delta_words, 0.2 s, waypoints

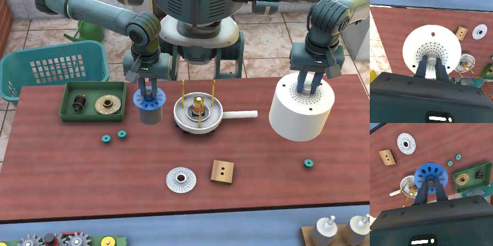R -87 806 752, 0 100 0, -100 0 10, 19. L 304 728 697, 1 100 0, -99 1 12, 21. Base. Camera 1053, 1 78 62, 100 -1 0

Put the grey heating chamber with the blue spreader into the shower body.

R right 29 up 40 away 20 tipaway 0 close 6 L up 1 tipaway 0 close 6
